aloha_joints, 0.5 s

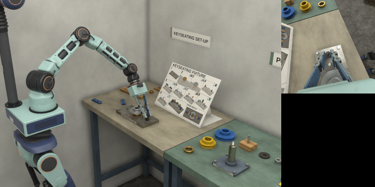R joints -23 59 -39 90 -3 39 -88, 575 -184 59, -1 -56 -83, -100 0 1, 21. Torso joints 426. Base. Camera -615 -1649 988, 57 73 -39, 79 -62 -1
[-0.408, 1.024, -0.679, 1.573, -0.047, 0.673, -1.531, 0.15, 0.426, 0.000, 0.000, 0.000]

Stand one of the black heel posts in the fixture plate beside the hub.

[-0.409, 1.022, -0.680, 1.575, -0.048, 0.672, -1.530, 0.26, 0.426, 0.000, 0.000, 0.000]
